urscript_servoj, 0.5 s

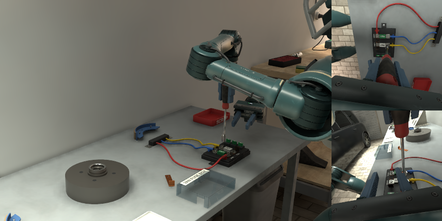R joints 61 57 -81 108 -34 46 -87, 384 -60 117, -14 95 -29, 99 15 0, 42. L joints 105 13 -90 90 -74 93 154, 426 -13 219, -1 -1 -100, 97 -23 -1, 33. Torso joints 347. Base. Camera -286 1294 652, 57 -76 -31, -80 -60 2
servoj([1.0670, 0.9865, -1.4126, 1.8846, -0.5981, 0.7991, -1.5166]) # right
rq_move(158) # right
servoj([1.8352, 0.2194, -1.5639, 1.5676, -1.2998, 1.6318, 2.6947]) # left
rq_move(179) # left
set_torso([0.347])
set_base([0.000, 0.000, 0.0000])

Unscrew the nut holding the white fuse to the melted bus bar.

servoj([1.0672, 0.9856, -1.4125, 1.8840, -0.5982, 0.7994, -1.5159]) # right
servoj([1.7505, 0.2358, -1.4669, 1.5540, -1.3275, 1.7075, 1.5825]) # left
rq_move(255) # left
set_base([0.000, 0.000, 0.0001])
